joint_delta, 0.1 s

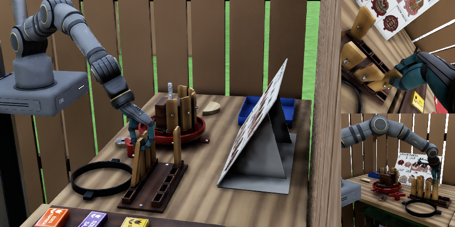R joints 35 58 -6 60 29 36 -58, 559 -344 139, -11 -13 -98, 99 -4 -11, 7, tips 13 29 104, 20 49 105, 5 49 105. Torso joints 576. Base. Camera 979 -1475 670, -26 90 -35, 96 27 -4

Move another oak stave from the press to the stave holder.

R524500521512536493461493t501508498i499493498m500496499 B500500500
